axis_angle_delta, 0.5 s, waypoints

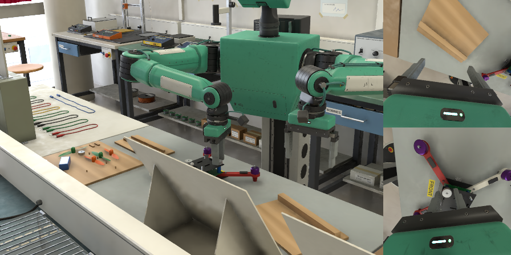R 510 61 78, 0 0 -100, 98 18 0, 33. L 564 384 171, 0 0 -100, -3 -100 0, 110. Base. Camera 1688 825 680, -76 -56 -33, -58 81 -4

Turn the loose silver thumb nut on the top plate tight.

right position: -0.1 0.0 0.5; rotation: 0.01 -0.01 1.00 18.0; gripper: 3.0
left position: 0.0 0.0 0.0; rotation: -0.33 0.20 -0.92 0.9
base: 0.0 0.0 0.0
